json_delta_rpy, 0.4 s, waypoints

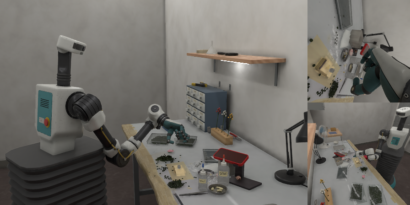R 453 -362 132, -49 -59 -64, 77 -64 0, 28, tips 16 17 107, 16 77 107, 7 44 74, -10 40 66, -21 39 60. Camera -672 -1320 656, 69 69 -20, 70 -71 -3

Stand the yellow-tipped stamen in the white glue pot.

{"done": true}
